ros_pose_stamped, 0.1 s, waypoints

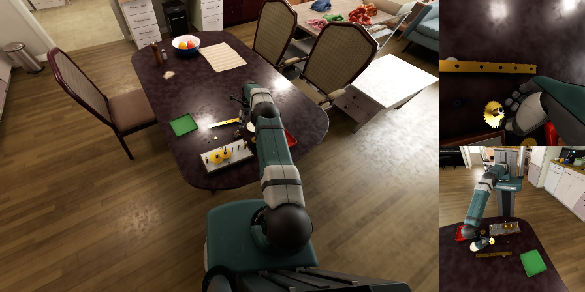R 659 -12 60, -68 31 -67, 55 -39 -74, 26, tips 15 26 124, 24 67 125, 6 66 125. Base. Camera 9 168 863, 54 -4 -84, -8 -100 0
pose: {position: {x: 0.6586, y: -0.0121, z: 0.0596}, orientation: {x: -0.797, y: -0.447, z: 0.240, w: 0.328}}
gripper: {position: 0.0256}
thumb: {thumb_x: 0.0151, thumb_y: 0.0262, thumb_z: 0.1245}
index: {index_x: 0.0239, index_y: 0.0671, index_z: 0.1255}
middle: {middle_x: 0.0062, middle_y: 0.0664, middle_z: 0.1253}
base: {forward: 0.0000, left: 0.0000, turn_left: 0.000}

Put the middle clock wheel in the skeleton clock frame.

pose: {position: {x: 0.6572, y: -0.0059, z: 0.0494}, orientation: {x: -0.798, y: -0.450, z: 0.236, w: 0.324}}
gripper: {position: 0.0255}
index: {index_x: 0.0238, index_y: 0.0667, index_z: 0.1247}
middle: {middle_x: 0.0061, middle_y: 0.0666, middle_z: 0.1254}
base: {forward: -0.0001, left: 0.0000, turn_left: -0.001}
